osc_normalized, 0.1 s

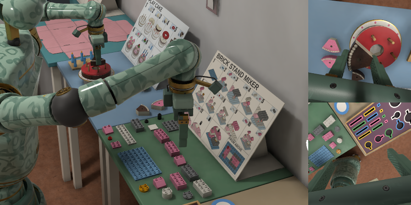R 603 -355 340, 0 0 -100, 0 -100 0, 110. L 352 490 133, 0 -1 -100, -21 98 -1, 45. Base. Camera 461 -1454 1081, 6 86 -51, 100 -6 1

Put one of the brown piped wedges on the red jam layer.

[0.000, 0.000, 0.000, 0.000, 0.000, 0.000, -1.00, 0.000, 0.009, -0.006, 0.004, -0.001, 0.014, 0.28, 0.000, 0.000, 0.000]
